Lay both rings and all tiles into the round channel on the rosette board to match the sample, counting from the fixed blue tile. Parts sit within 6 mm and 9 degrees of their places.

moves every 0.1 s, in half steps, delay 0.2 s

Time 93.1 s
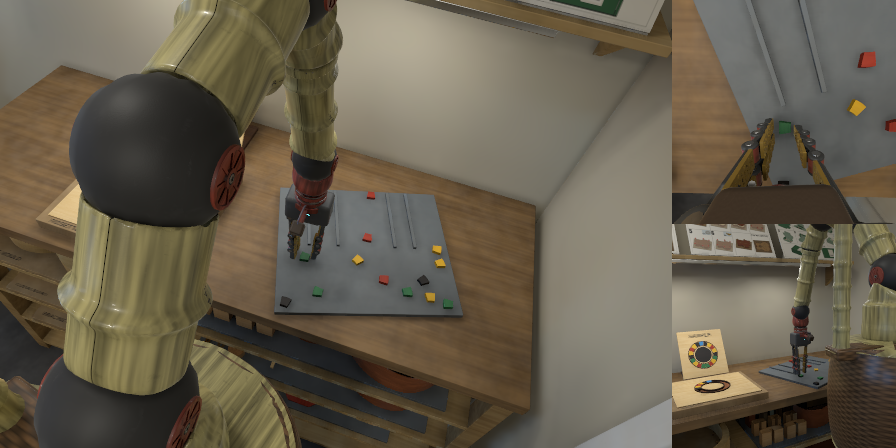C550 R507708407500600500597500478032e493543365

hold
R503502499502502501500
R503508497
R503512497
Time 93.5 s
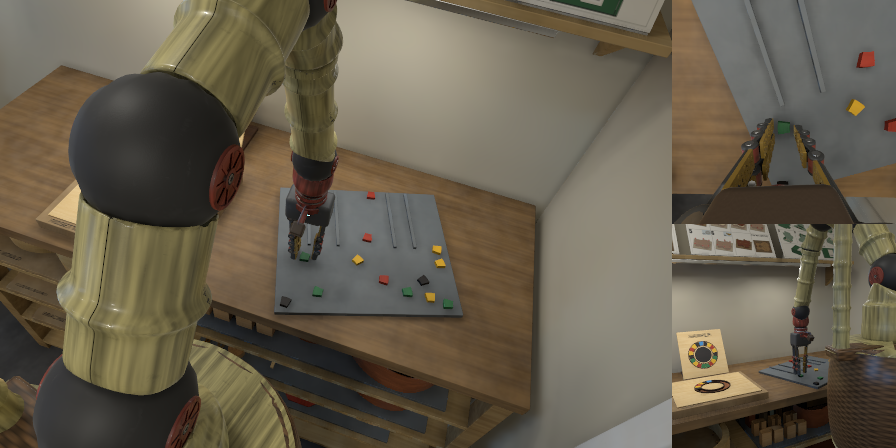C550 R507708407500600500597500478032e493543365

R501510498
R499506497
R500500496
hold
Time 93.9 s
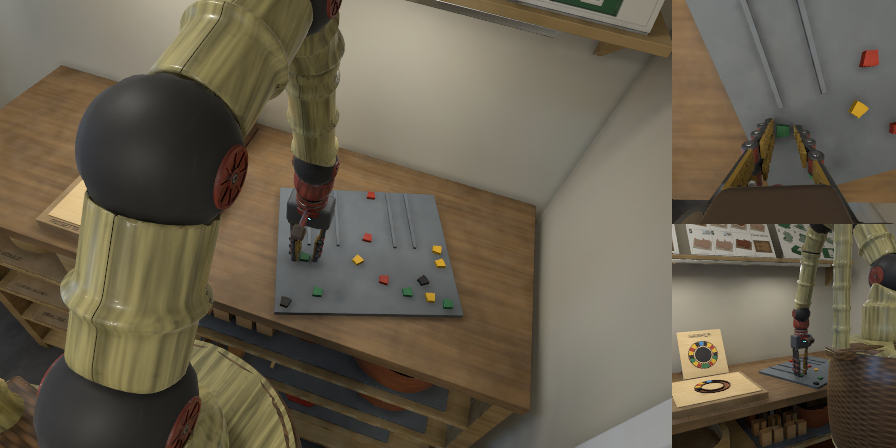C550 R507711407500600500597500477032e494545366

hold
R501496496500502500486
R501498498
hold
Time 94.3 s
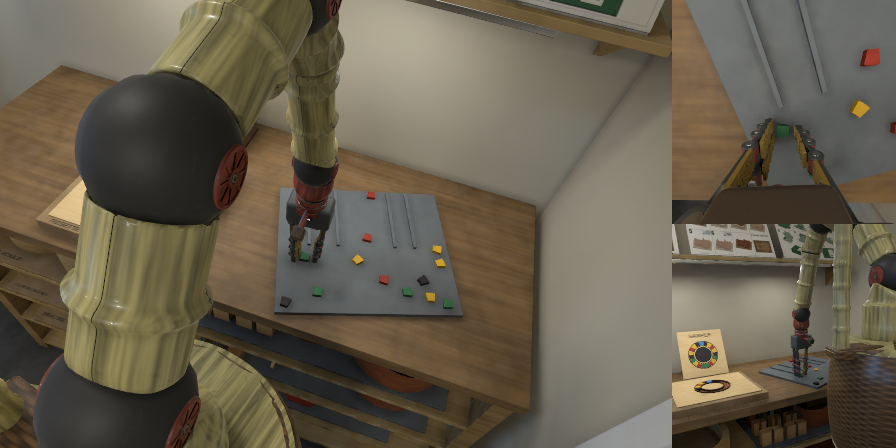C550 R507711406500600500597500476032e494545366

hold
hold
hold
hold
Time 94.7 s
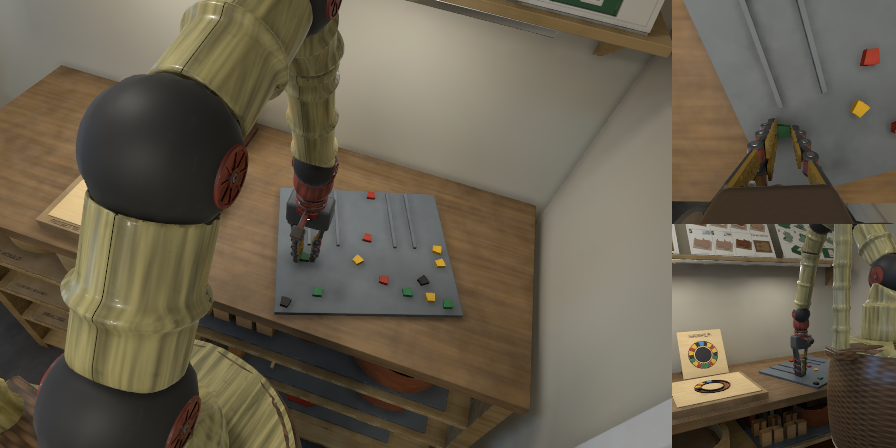C550 R507711407500600500597500476021e494545366

R501496496502500501496
hold
hold
hold
R499486497
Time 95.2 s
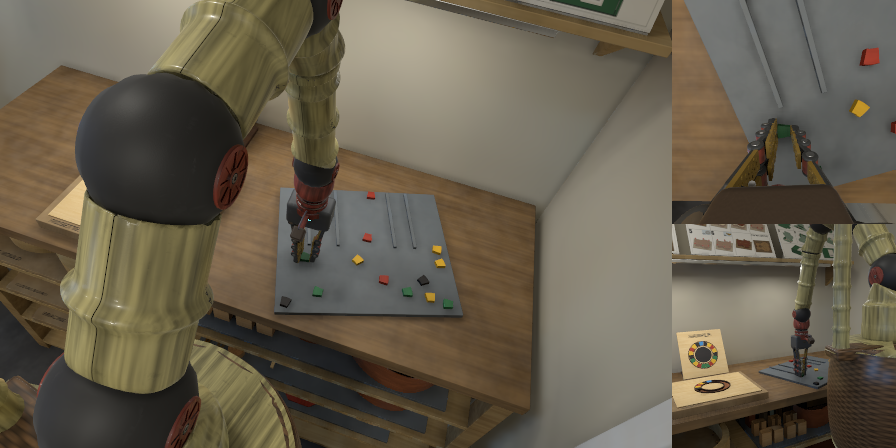C550 R507711407500600501597500476021e494545366

R496474499
R481462504500498500500
R462456509499496502500
R433458519499492502500
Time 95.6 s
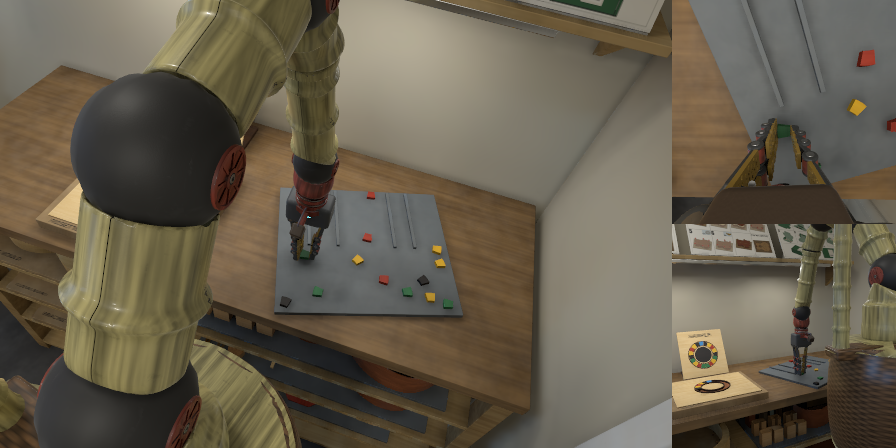C550 R506707407500600501597500477021e492542364

R406468528499490504500
R384482534499490504500
R376492538500488506500
R372498536500488506500
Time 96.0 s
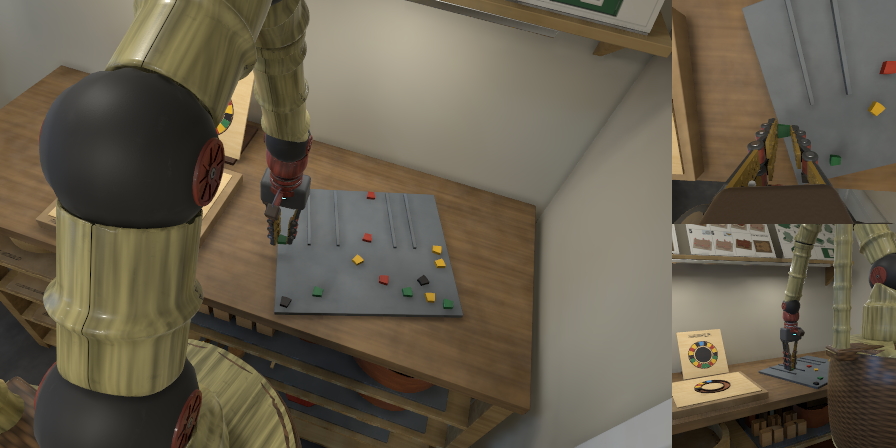C550 R487700413499600500598501483021e480537365

R372498536502488507500
R372496536502488505500
R372496536502488507500
R372496536502488507500
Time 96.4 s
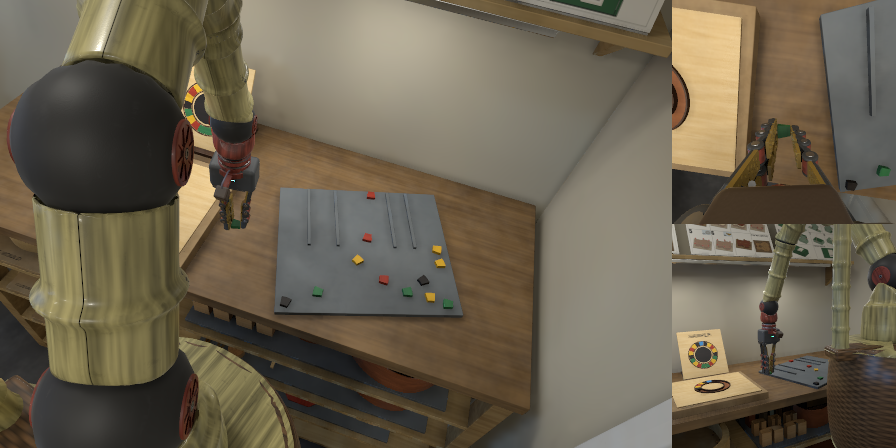C550 R463700420497600500599503490021e468539367

R374496537502486507500
R373498539502488505500
R372496538502488505500
R374498537502488507500
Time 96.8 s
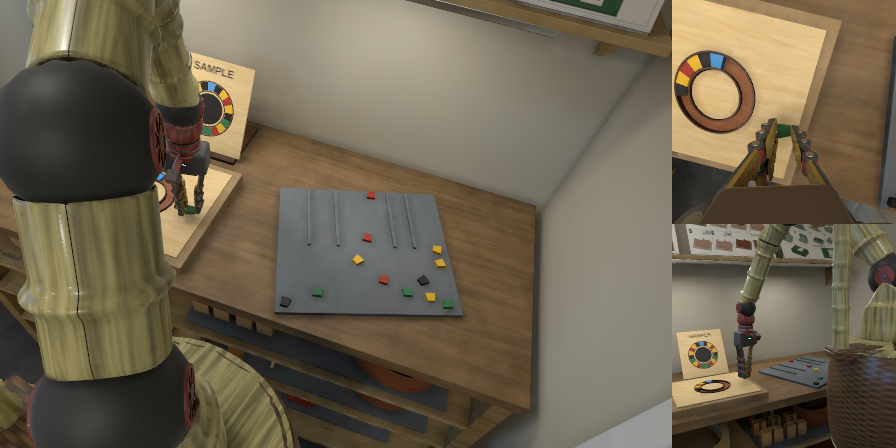C550 R436700428494600500600506500021e453543370

R379498537502488507500
R392500531500490504500
R406502528502490505500
R428502519502492505500
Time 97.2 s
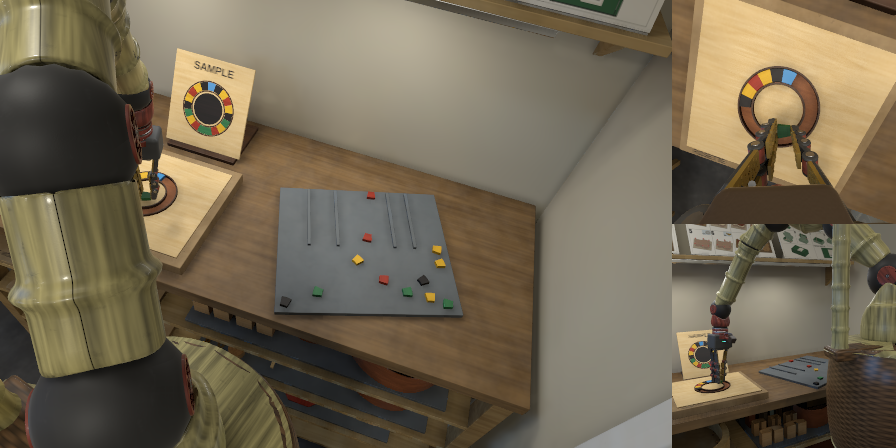C550 R410701436491600499599509508021e439549372

R450502513
R471500508501498503500
R489500502
hold
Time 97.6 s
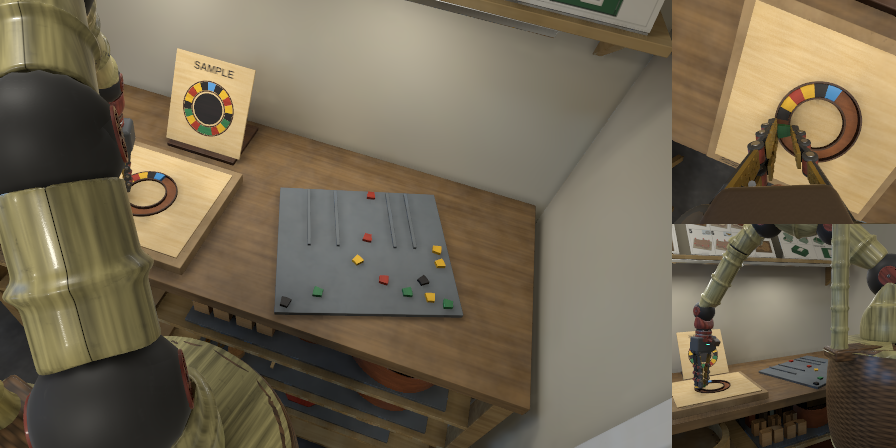C550 R396702440490599499599510513021e431555373

R501496498
hold
hold
hold
hold
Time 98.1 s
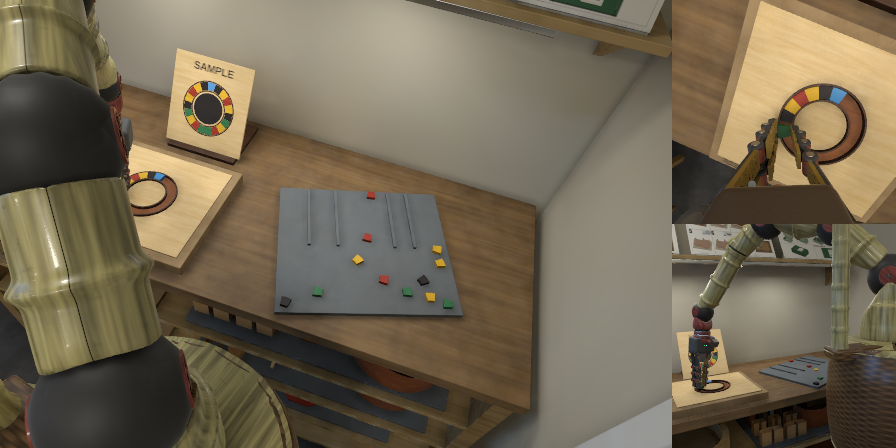C550 R395702441489599499599511513021e430556374

hold
R501500496
R501504496
R500506496
R501504498
R503502497
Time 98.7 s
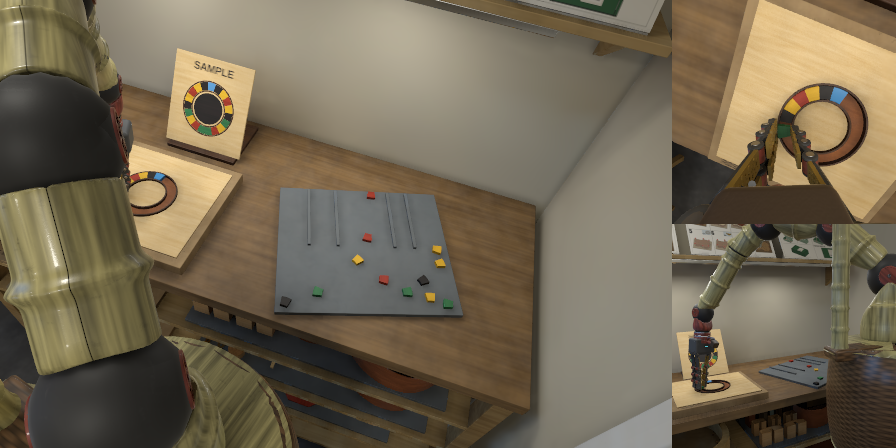C550 R395704441489599499599511513021e430557374

R507500498
R505498498502502494500
R501498498502504488500
R496500499501504486500
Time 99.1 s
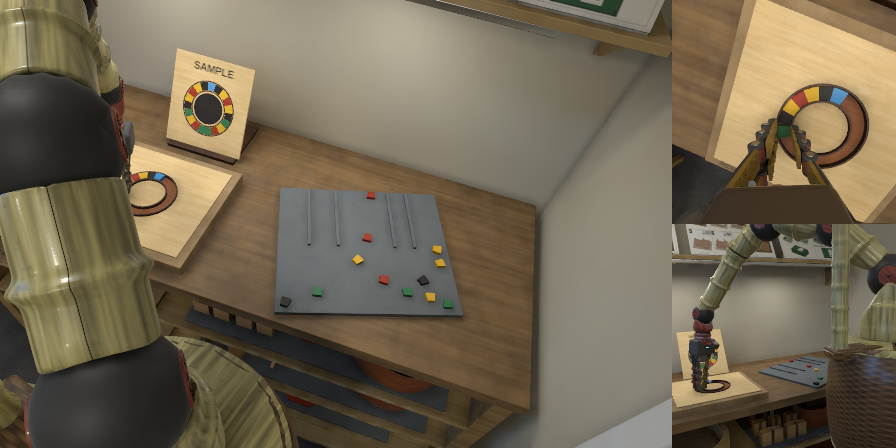C550 R395704441489599499599511513021e430557374

R496500499501504487500
R500498500501504492500
R501496498
hold
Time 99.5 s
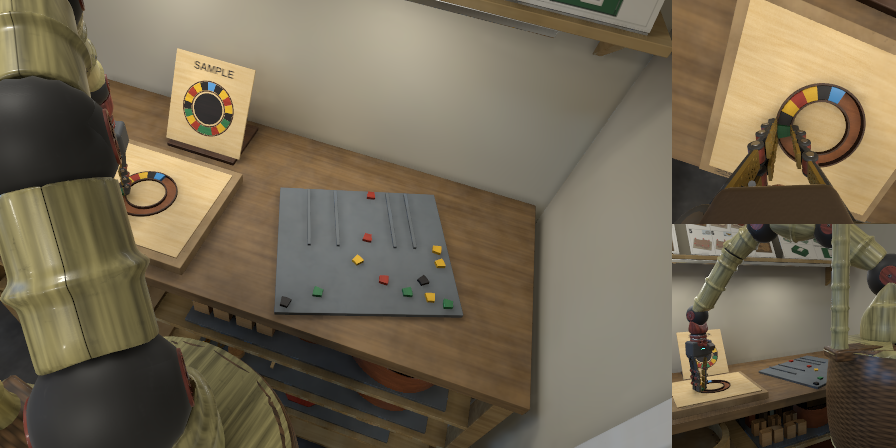C550 R395705441499600501600501510021e426559374

hold
hold
hold
R499496497
hold
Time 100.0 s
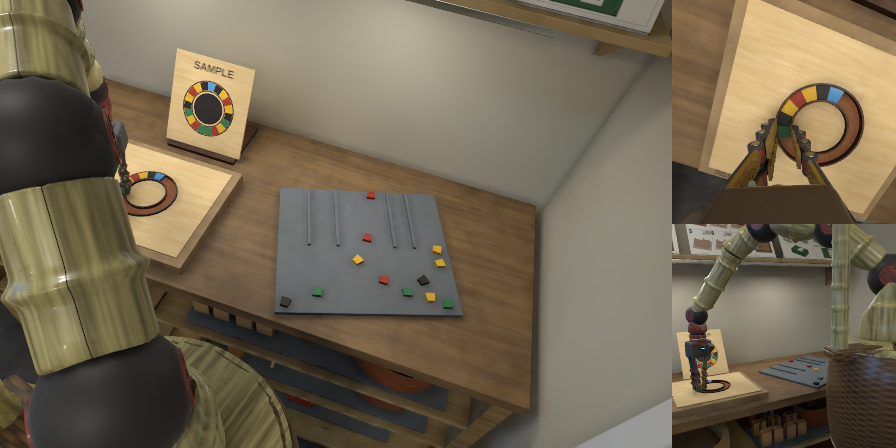C550 R395705441499600501600501509021e426559374

hold
hold
R501496496500500500511
hold
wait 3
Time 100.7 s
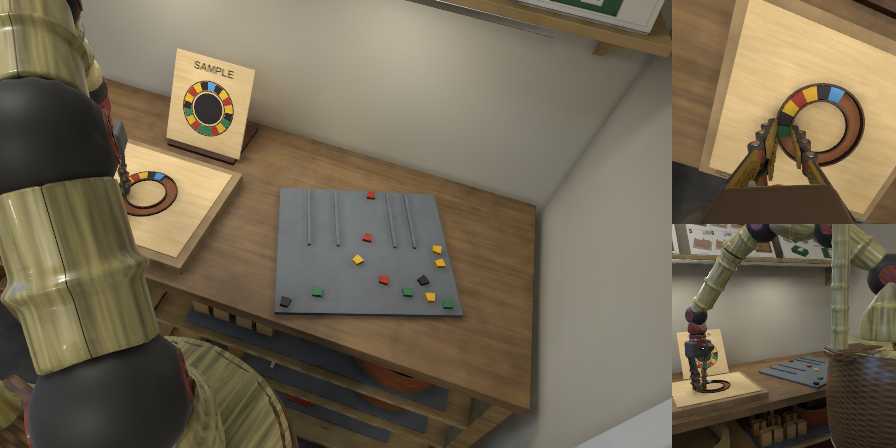C550 R395705441499600501600501509021e426559374

hold
hold
hold
hold
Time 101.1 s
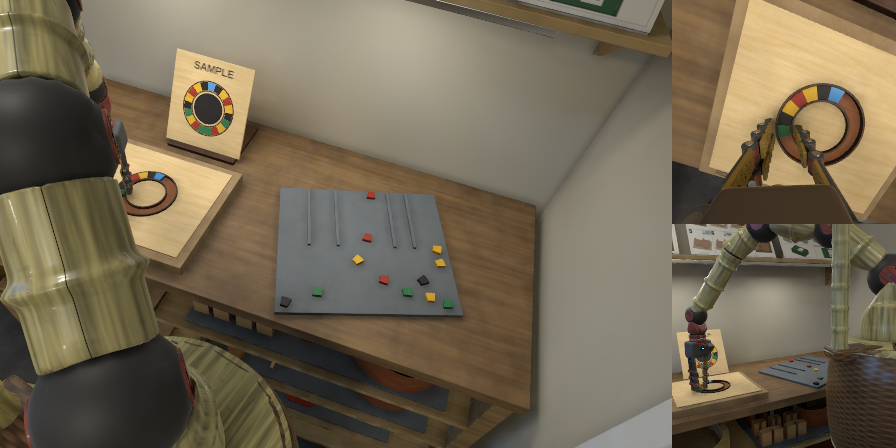C550 R395705441499600500600501509032e426559374

hold
R501492496
R504488495
R519484490502504501500
R540484485500510500500
R571484476500518500500
R600488468500526500500
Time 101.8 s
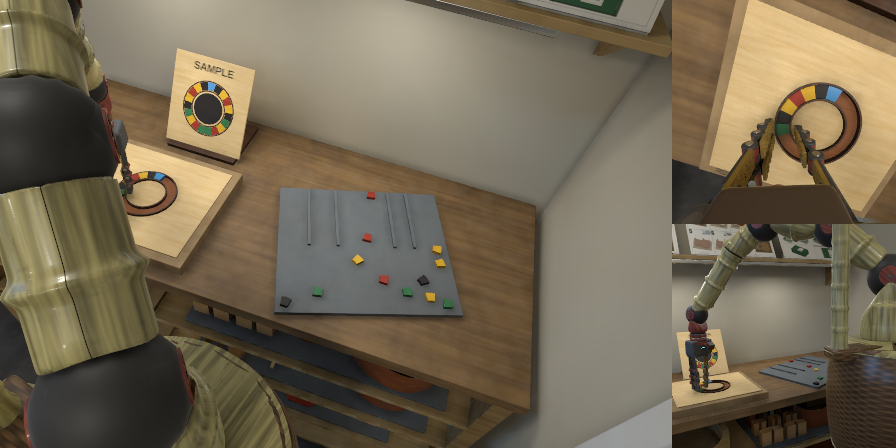C550 R397704440499600501600501508032e428556373

R620492461500532500500
R628494457500534500500
R631496456498534499500
R631498456498534499500
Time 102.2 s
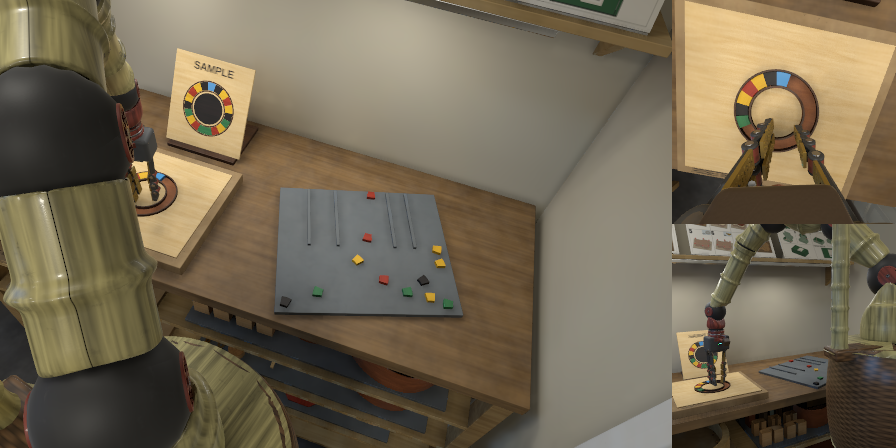C550 R415702435499600501600501491032e437549372

R630498458499534497500
R631498456499534497500
R630496458499534497500
R633496457498534499500
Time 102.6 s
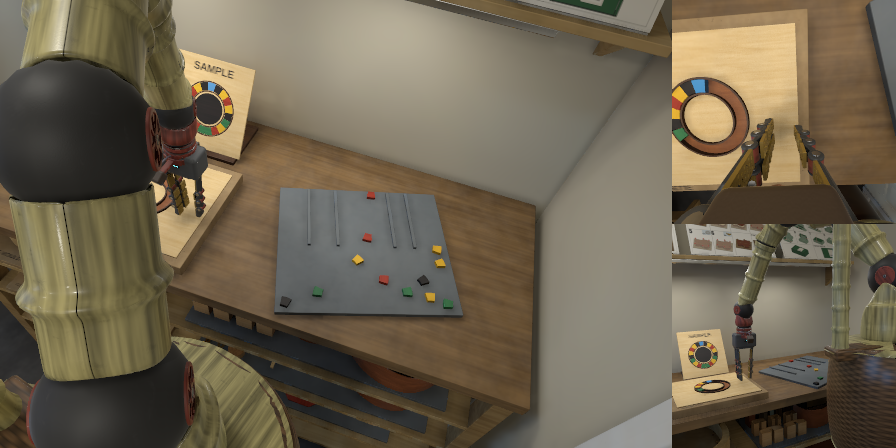C550 R446702426499600501593501464032e457542369

R633496457498534499500
R631498456499534497500
R631498456499534497500
R631496456499534497500
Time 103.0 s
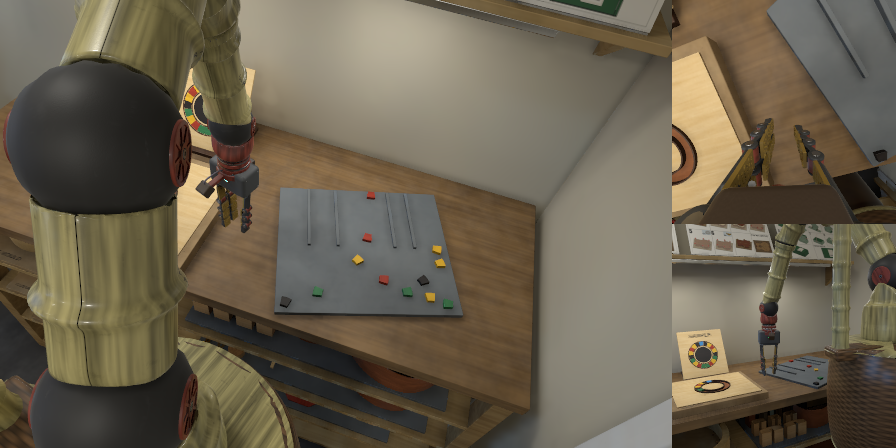C550 R471702418498600501583502444032e470540367

R633496457499534497500
R632496459501534498500
R632496459499534497500
R633496457499534497500
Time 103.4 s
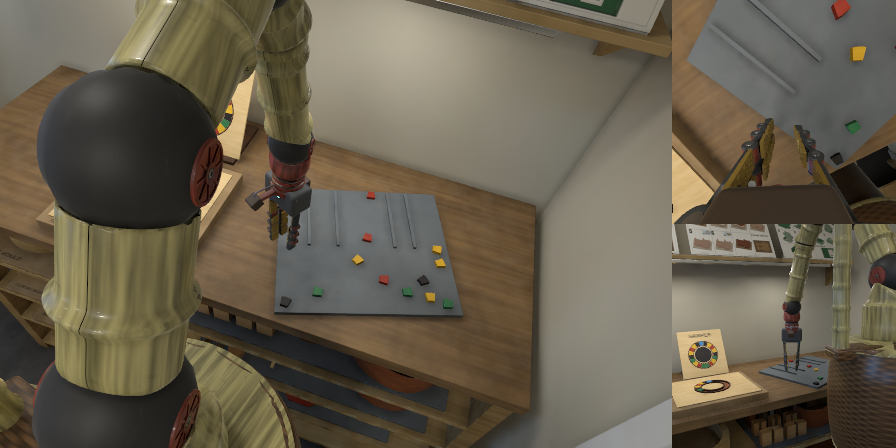C550 R502702408499600501564501423032e492538361

R632496459499534497500
R633498457499534497500
R633498457499534497500
R633498457499532497500
